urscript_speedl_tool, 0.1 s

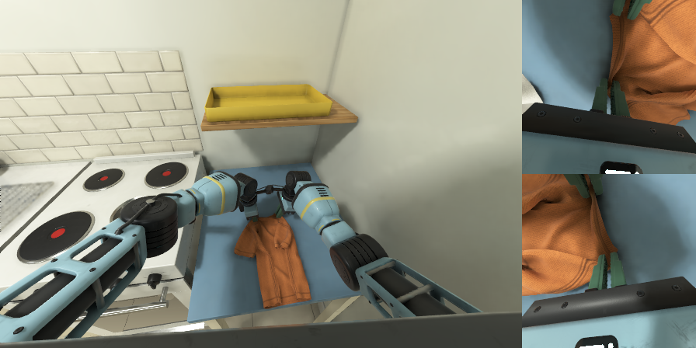R 78 626 471, -28 96 0, -16 -5 99, 7. L -27 627 452, 15 99 5, 15 3 -99, 8. Base. Head -3 40. Camera 1448, 0 64 76, 100 0 0

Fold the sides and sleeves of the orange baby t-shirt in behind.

speedl(in_tool([0.000, 0.000, 0.000, 0.00, 0.00, 0.00]), a=5) # right
rq_move(217) # right
speedl(in_tool([-0.005, -0.001, 0.009, 0.00, 0.00, 0.00]), a=5) # left
rq_move(214) # left
set_base([0.000, 0.000, 0.00])
set_head([0.00, 0.00])
